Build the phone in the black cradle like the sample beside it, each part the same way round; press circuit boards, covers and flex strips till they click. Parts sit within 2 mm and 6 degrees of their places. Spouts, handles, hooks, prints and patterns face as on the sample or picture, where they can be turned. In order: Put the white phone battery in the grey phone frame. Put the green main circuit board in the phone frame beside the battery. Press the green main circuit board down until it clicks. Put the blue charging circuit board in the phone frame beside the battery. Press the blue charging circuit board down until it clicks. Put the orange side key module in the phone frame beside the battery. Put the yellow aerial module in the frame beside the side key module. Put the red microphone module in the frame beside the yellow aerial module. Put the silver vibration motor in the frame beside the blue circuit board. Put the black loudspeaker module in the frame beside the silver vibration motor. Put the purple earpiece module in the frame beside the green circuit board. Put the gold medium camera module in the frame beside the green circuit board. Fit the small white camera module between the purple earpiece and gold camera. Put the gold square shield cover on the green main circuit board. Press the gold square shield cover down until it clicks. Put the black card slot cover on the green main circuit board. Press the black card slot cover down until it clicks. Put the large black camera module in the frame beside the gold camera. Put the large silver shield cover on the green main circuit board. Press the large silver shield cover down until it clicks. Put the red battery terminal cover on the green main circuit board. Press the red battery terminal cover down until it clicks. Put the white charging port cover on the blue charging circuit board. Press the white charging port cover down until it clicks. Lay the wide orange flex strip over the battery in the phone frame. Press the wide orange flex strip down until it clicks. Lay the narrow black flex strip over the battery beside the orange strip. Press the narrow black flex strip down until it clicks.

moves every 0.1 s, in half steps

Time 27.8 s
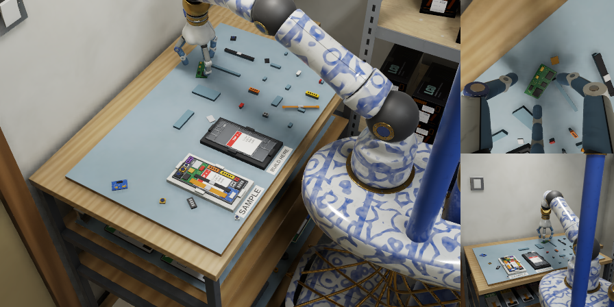C548 R472770588500600503599501487072t500456646i538522646m462522646e519686522

R504500501497500497500
hold
R500500500
hold
R500498500
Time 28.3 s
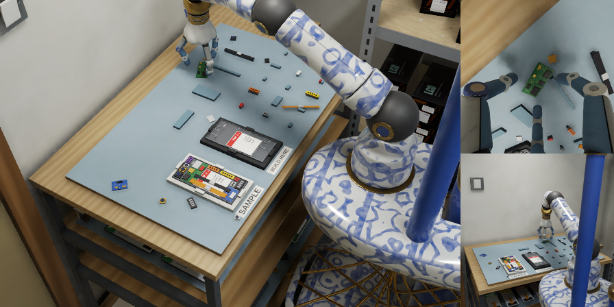C548 R473770588501600502599499487072t500456646i538522646m462522646e519686523

R499496502499500502500
R494498508488500508500
R486500514480498515500
R489504514482498513500
R494504508489500507500
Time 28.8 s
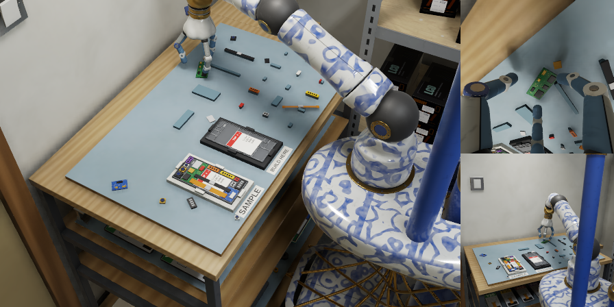C548 R470770590493599490599505487072t500456646i538522646m462522646e521691530

hold
R497502500499500502500
hold
hold
R501502498
R501504498
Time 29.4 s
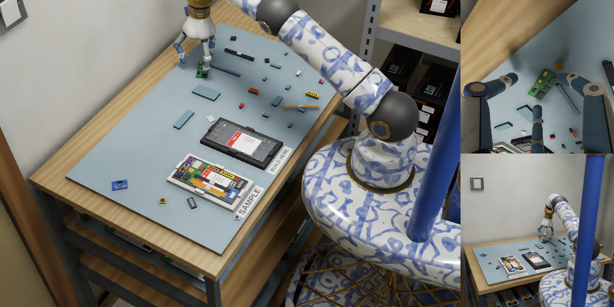C548 R470770590493599489599506487072t500456646i538522646m462522646e522693531

R500506500
R500508500
R500508500
R498506499502500501500
R498504496
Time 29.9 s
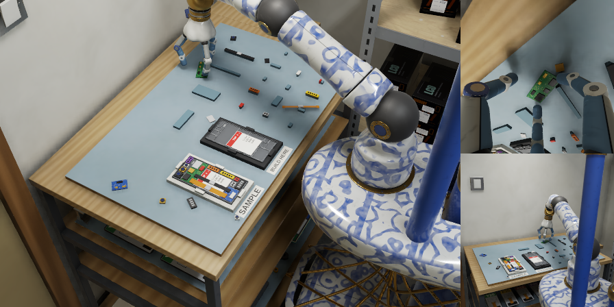C548 R470772590492599490599506487072t500456646i538522646m462522646e521693531

R498500493
R498500490
R498498490
R499494494
R502492501
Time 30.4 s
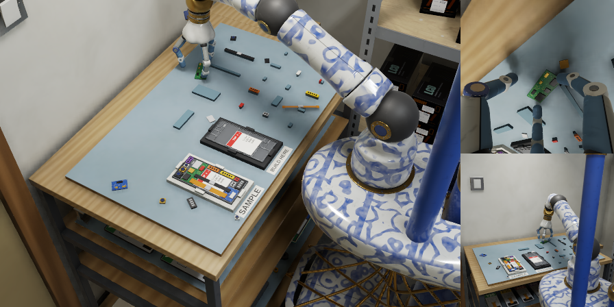C548 R469772588492599490599507487072t500456646i538522646m462522646e521691530

R502490504
R502490501501500498500
R507490498507500495500
R512492494513500490500
R513496493514500489500
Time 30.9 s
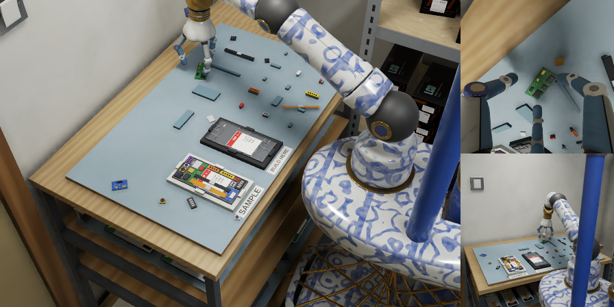C548 R471770588495600495599504487072t500456646i538522646m462522646e520688527

R511498496513500490500
R507500498509498492500
hold
hold
hold
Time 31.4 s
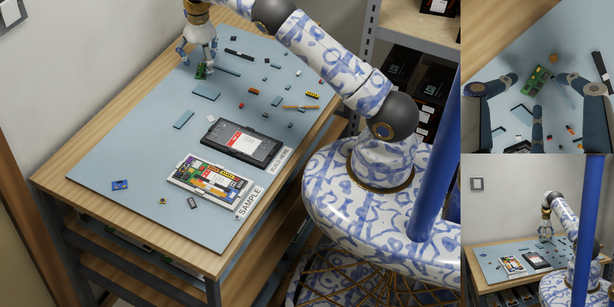C548 R472769587501600501599499488072t500456646i538522646m462522646e519686523

R500494500t500505494i495497493m505497493
R500488500t500509490i490494487m510494487
R500482500500496500500t500511488i491495488m509495488
R500484500500488500500t500507497i498499500m502498500
R500490500500470500500t500497503i500500499m500500499
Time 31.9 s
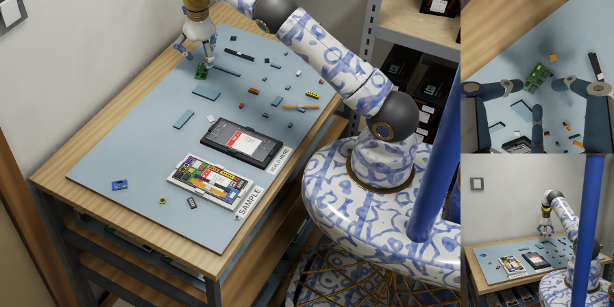C548 R472766587501600501600499495050t500468637i529517637m471517637e519685523

R498496499500448500500t500498500i499499497m501499497
R498498499500428500500t500501496
R498500499500414500500t500503496i499499499m501500499
R497500500500406500500t500504497i497498498m504498498
R499498502500406500500t500501498i501500500m499500500
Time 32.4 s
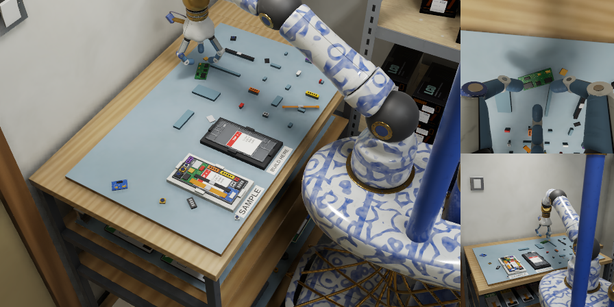C548 R472766587500600502579499561045t500469634i526515632m474515632e522684525

R497498500500408500500i501501500m499500500
R498500499500406500500
R497500500500406500500
R499500502500408500500
R497500500500406500500
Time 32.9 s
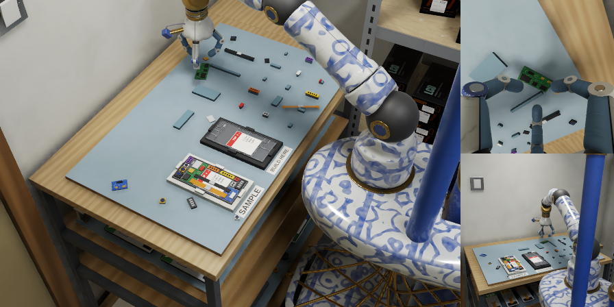C548 R471766587500600501507499600047t500468633i527516633m473515633e524683528

R498500499500406500500
R498498499500406500500
R498498499501406498500
R497500500501406498500
R497504500498408499500
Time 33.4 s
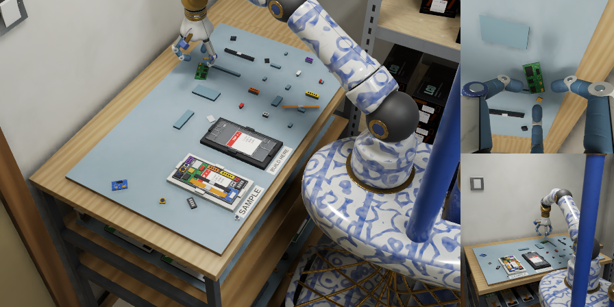C548 R471766587500600501429499571047t500468633i527516633m473515633e527683531

R499512502498408499500
R497520500500414500500
R498528499501432498500
R498532499501452498500
R498528499500474500500
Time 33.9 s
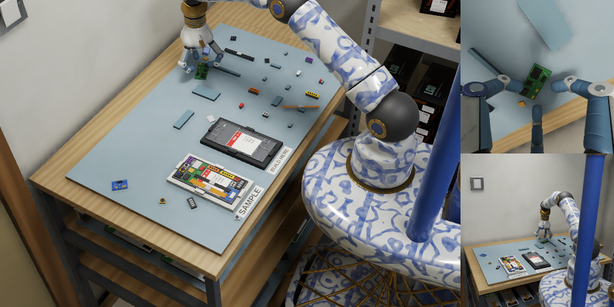C548 R470773587501600501401500517047t500468633i527516633m473515633e528686534

R500520500
hold
hold
R500500500
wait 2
R500502500
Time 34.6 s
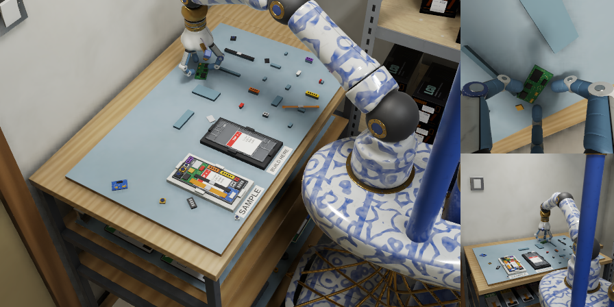C548 R470775587500600501401500516047t500468633i527516633m473515633e528687534

R500506500
R500512500498500499500
R497514500
R497512500
R497506500
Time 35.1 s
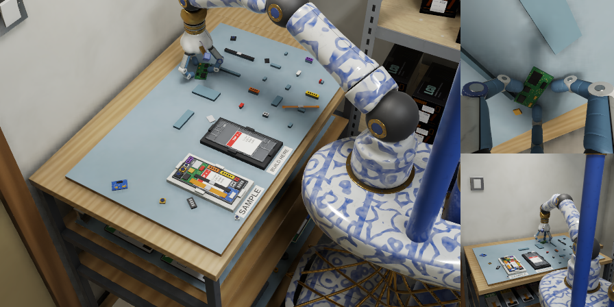C548 R470778587501600500401501516047t500468633i527516633m473515633e527690535

R500504500
hold
Rt500500501
Rt500501500
Rt500499500i498498500m503499500
Rt500501500i498498499m503499499
Rt500502499i497498498m504498498
Rt500503499i497498499
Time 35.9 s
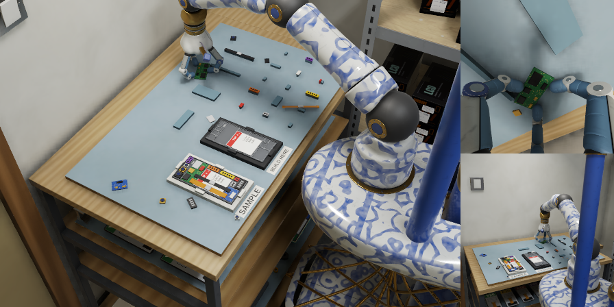C548 R470778587501600500401501516044t500469633i525514632m475515632e527690535

hold
hold
R500492500
R500482500
R503470497500504500500
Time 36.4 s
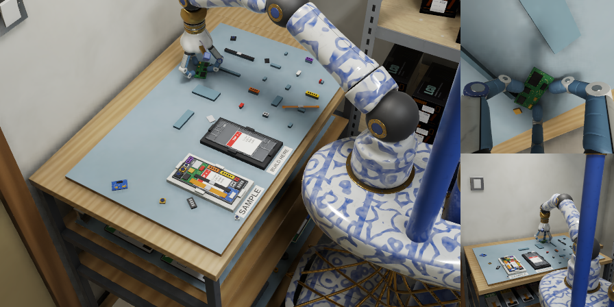C548 R470776587501600500401501516042t500469632i524514632m476515631e527689535

R503464493500512500500
R508468478500532500500
R510476462500554500500
R514486447500574500500
R519494438500588500500
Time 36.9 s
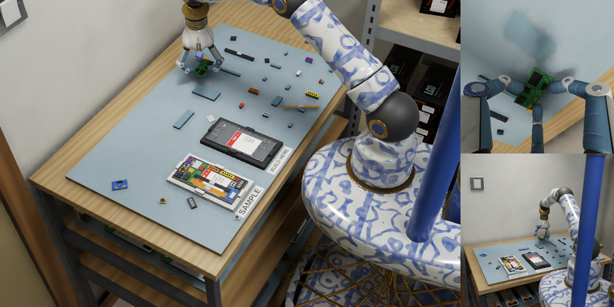C548 R472770580500600500414500550042t500469632i524514632m476515631e529679529

R522498435499594502500
R522498435499596502500
R522498435500598500500
R520500434498596499500
R520500434497596500500
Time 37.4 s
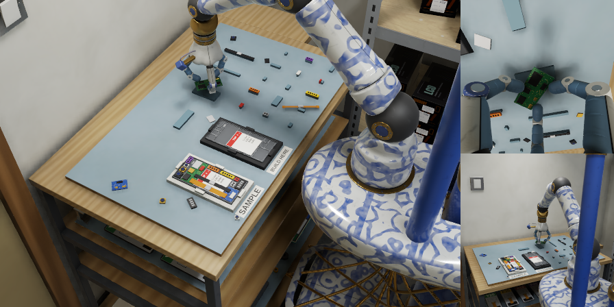C548 R477770563499600501482499598042t500469632i524514632m476515631e530666514

R522500435499596502500
R521498432499598502500
R521500432499598502500e509472448
R520500434497596500500e510474449
R520500437497596500500
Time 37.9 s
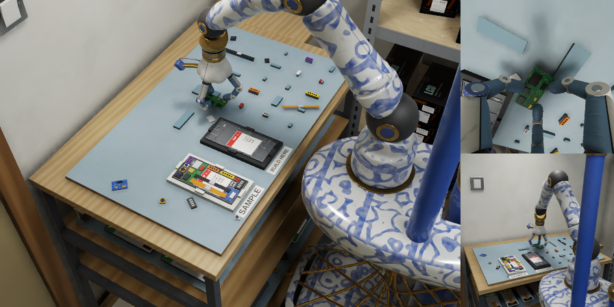C548 R483770546497600501564501577042t500469632i524514632m476515631e532658500

R520500434497596500500
R522500435499596502500
R520498434499596502500
R522498435497596500500
R520500437497594500500
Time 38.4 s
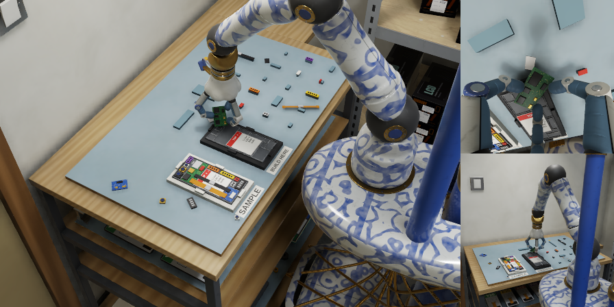C548 R488769529497600502600503502042t500469632i524514632m476515631e535653486

R518502440499590502500
R515502453499570502500
R511504468497548500500
R505506484498526499500e495504478
R501506493e491506482
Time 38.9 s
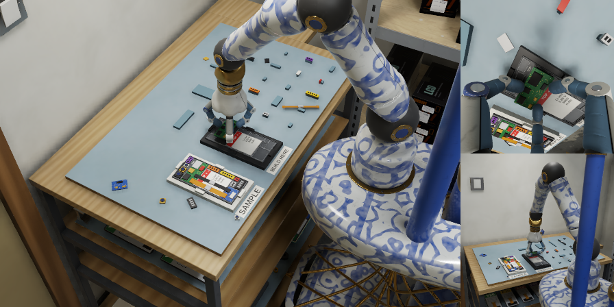C548 R492770518497600503585504448042t500469632i524514632m476515631e537651476

R500504497500502500500e493504489
hold
hold
hold
R500502500
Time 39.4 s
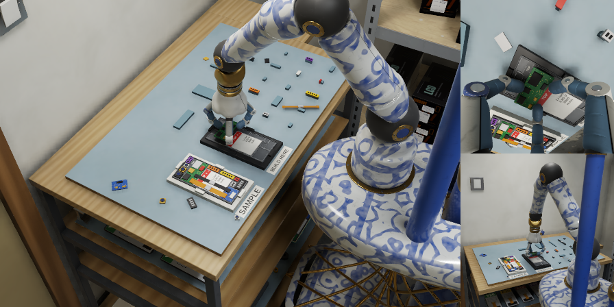C548 R491771518497600503585505447042t500469632i524514632m476515631e536652475

R500504500502500501500
R500506500e493506487
R500506497502500501500e491506482
R500506497502500501500e494504488
R500506500e498502496
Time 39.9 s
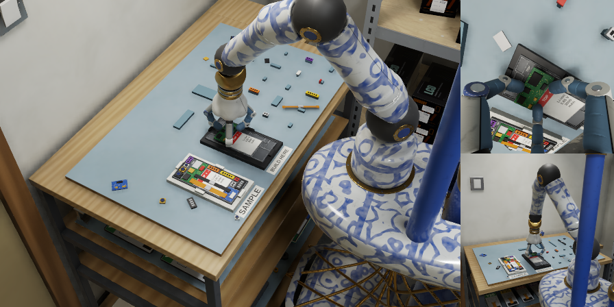C548 R491772517495600504585506447042t500469632i524514632m476515631e535653473

R500504500502500501500
R500500500
hold
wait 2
Ri500500499m500499500
Rt500500499i502501500m498500501
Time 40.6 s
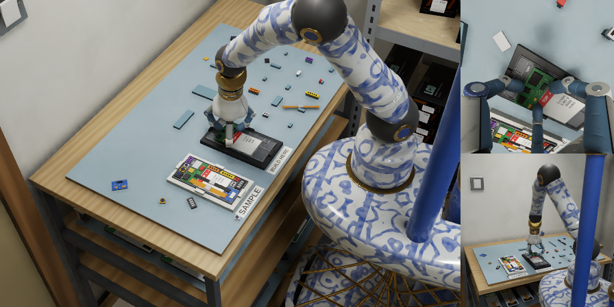C548 R491773517495600505585507447042t500469632i524514632m476515631e535653472

R499498502t500499500i503502501m497501501
R496496502m496501501
R493496505495502493500i502501501
R491498505490502490500
R492500504493500492500m500501500
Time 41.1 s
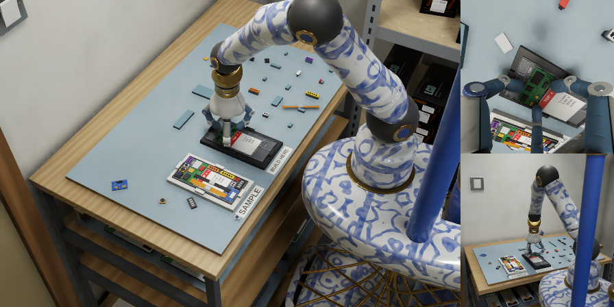C548 R490772518499600502585502447047t500469632i527516633m472515632e533655473

hold
R502498501
hold
hold
hold
Rt500505500i495497500m504497500
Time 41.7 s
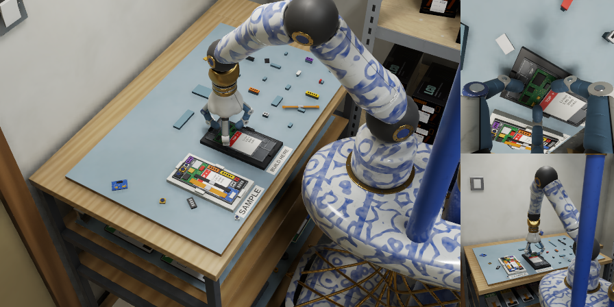C548 R490772518500600501585500447047t500468632i527516633m473516632e532655473

Rt500510500i490494500m509494500
Rt500510500i489494500m510494500
Rt500511500i489494500m510494500
R500500500t500510500i495497499m509495500
Ri495497499m504498500
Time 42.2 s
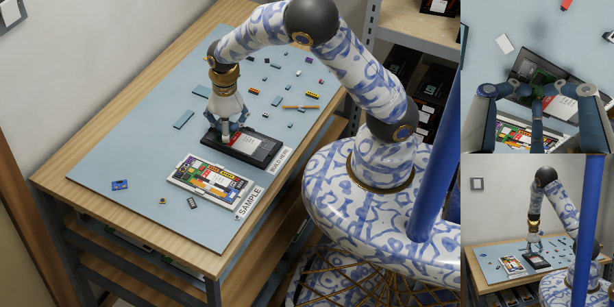C548 R490772518500600501585500447018t500484633i514509633m485509633e532655473

Rt500501500i497498500m504498500
Ri499499499m501499499
Rt500501498i496497497m505497497
Rt500500499i499499499m501499499
Rt500503499i496498498m504498498
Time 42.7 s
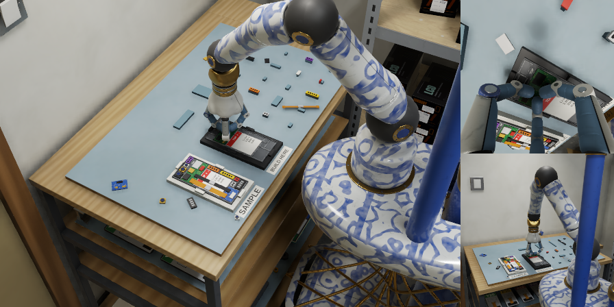C548 R490772518500600501585500447009t500486631i510506631m490506631e532655473

R500500500t500505498i494497497m506497497
Rt500506497i493496495m507496495
R500502500t500499502i503502503m497502503
Rm496503503
hold
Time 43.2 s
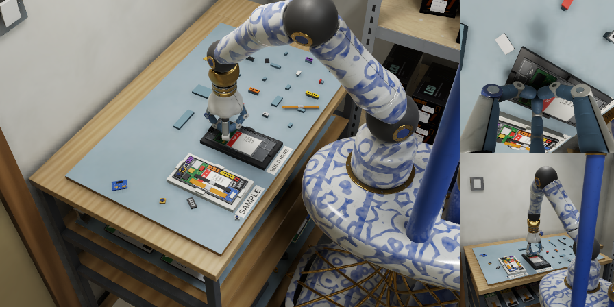C548 R490772518500600501585500447006t500488632i509505631m491505631e532656473

R500500500498500499500
hold
hold
R500500500
R500504500
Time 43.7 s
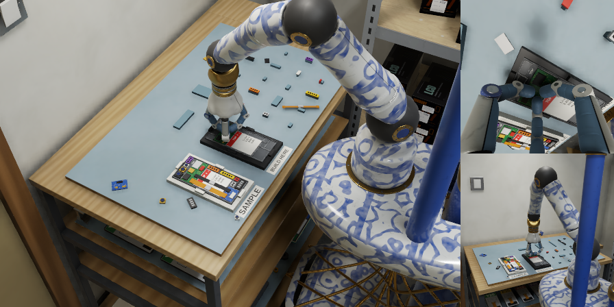C548 R490773518501600500585500447009t500487633i511507633m489506632e531656473

R500508500
R501514498
R501522498t500499501
R501528498i501500501
R501534498i502500502m499501502
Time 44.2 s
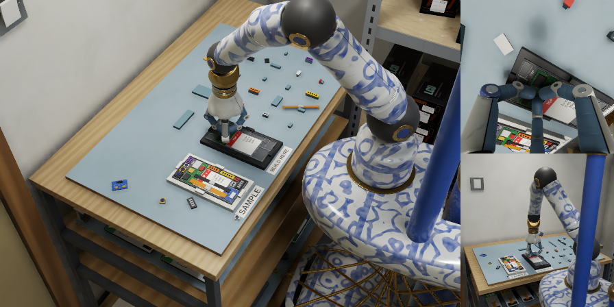C548 R490774519500600501585500447008t500488630i509507630m490506630e530656474

R501534498t500499502i500499501m500500501
Rt500502501i497497500m504498500
Rt500504500i494495498m507496498
hold
hold
